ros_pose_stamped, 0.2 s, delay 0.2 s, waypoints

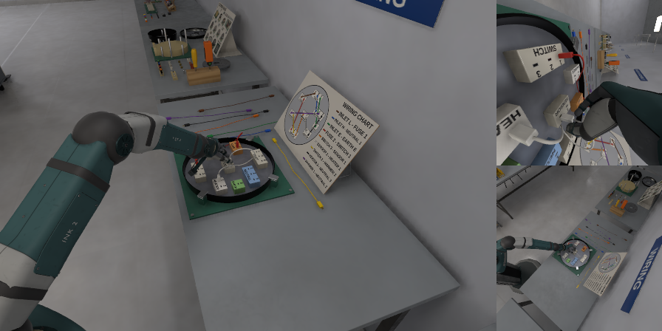R 820 -40 83, 43 -51 -74, 77 64 0, 9, tips 16 30 124, 16 63 125, 6 43 71. Base. Camera 44 -398 766, 72 26 -65, 34 -94 0
pose: {position: {x: 0.8202, y: -0.0399, z: 0.0833}, orientation: {x: 0.395, y: 0.846, z: -0.151, w: 0.324}}
gripper: {position: 0.0088}
thumb: {thumb_x: 0.0160, thumb_y: 0.0295, thumb_z: 0.1244}
index: {index_x: 0.0157, index_y: 0.0632, index_z: 0.1247}
middle: {middle_x: 0.0062, middle_y: 0.0435, middle_z: 0.0707}
base: {forward: 0.0000, left: 0.0000, turn_left: 0.000}

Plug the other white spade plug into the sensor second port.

pose: {position: {x: 0.8208, y: -0.0397, z: 0.0866}, orientation: {x: 0.395, y: 0.847, z: -0.151, w: 0.323}}
gripper: {position: 0.0059}
thumb: {thumb_x: 0.0151, thumb_y: 0.0335, thumb_z: 0.1245}
index: {index_x: 0.0156, index_y: 0.0597, index_z: 0.1255}
middle: {middle_x: 0.0063, middle_y: 0.0434, middle_z: 0.0737}
base: {forward: 0.0002, left: 0.0000, turn_left: 0.000}
